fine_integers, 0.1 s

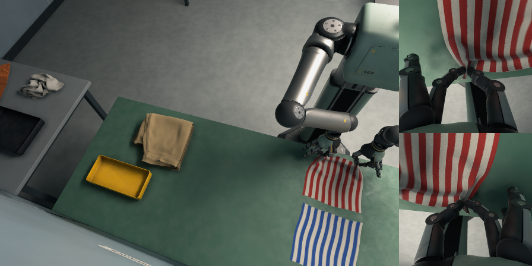R 307 -74 49, 16 5 -98, 17 -99 -3, 0, tips 0 -12 146, 23 83 143, 0 5 148, -23 81 144. L 305 94 48, 16 -6 -99, -17 -98 3, 0, tips 0 11 146, 23 -89 140, 0 -6 148, -23 -90 139. Base. Camera 951 -360 1280, -41 -24 -88, -34 94 -10
30717,-7406,4903,-30791,-2542,-2619,0,0,-1182,14551,2303,8318,14302,0,515,14760,-2303,8127,14364,30526,9374,4766,30728,-2663,2508,0,0,1127,14559,2303,-8949,13962,0,-578,14760,-2303,-8972,13927,0,0,0

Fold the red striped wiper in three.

31786,-7363,5849,-30731,-2480,-684,0,0,335,13847,2303,8031,14441,0,-1792,13542,-2303,7727,14497,31666,9466,5745,30701,-2590,547,0,0,-531,13756,2303,-8695,14149,0,1880,13400,-2303,-8362,14264,-13,-15,-2
